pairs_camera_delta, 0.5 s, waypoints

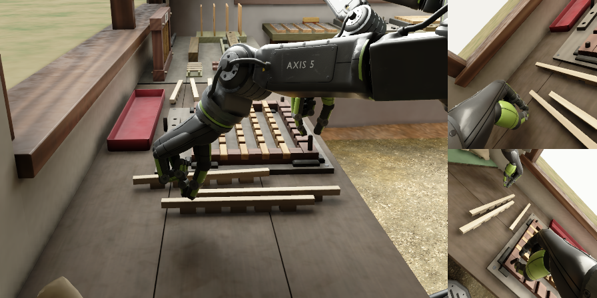R 174 -40 962, 1 93 36, -98 8 -19, 6, tips 15 32 124, 15 62 125, 7 44 68, -10 41 60, -22 40 55. L -59 65 751, 2 93 36, 96 9 -28, 0, tips 14 -38 123, 19 -49 125, 6 -44 68, -10 -41 60, -21 -40 55. Base. Camera 378, -1 -93 -36

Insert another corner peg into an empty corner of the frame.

R: position x=+0 y=-6 z=-2 rotation rx=+0.0 ry=+0.0 rz=-0.1 grip=-2 thumb thumb_x=+0 thumb_y=+2 thumb_z=+0 index index_x=+0 index_y=-3 index_z=+0 middle middle_x=+0 middle_y=+0 middle_z=+6 ring ring_x=+0 ring_y=-1 ring_z=+6 little little_x=+1 little_y=+0 little_z=+4 | L: position x=+0 y=+0 z=+0 thumb thumb_x=+1 thumb_y=-3 thumb_z=-2 index index_x=+0 index_y=-2 index_z=+0 middle middle_x=+0 middle_y=+0 middle_z=+0 ring ring_x=+0 ring_y=+0 ring_z=+0 little little_x=+0 little_y=+0 little_z=+0 | base forward=+0 left=+0 turn_left=+0.0
